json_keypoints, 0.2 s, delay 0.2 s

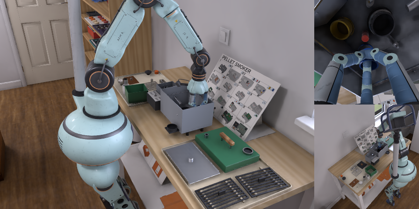R 398 -126 115, 0 1 -100, 92 38 0, 0, tips 0 -6 145, 5 -2 144, -7 5 147. Base. Camera -236 -1088 786, 36 79 -50, 91 -41 -1
{"arm": {"points": [398.6, -126.7, 235.3, 388.9, -129.6, 115.3, 407.4, -122.0, 115.3], "thumb": [0.0, -6.3, 145.4], "index": [4.7, -1.6, 143.6], "middle": [-6.9, 5.3, 146.5]}, "base": [0.0, 0.0, 0.000]}

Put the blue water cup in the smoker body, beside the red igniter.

{"arm": {"points": [397.0, -125.7, 230.3, 388.0, -129.2, 110.2, 406.9, -121.4, 110.3], "thumb": [0.0, 2.7, 140.4], "index": [-6.3, -3.6, 137.6], "middle": [4.1, -5.7, 137.5]}, "base": [-0.1, 0.0, 0.000]}
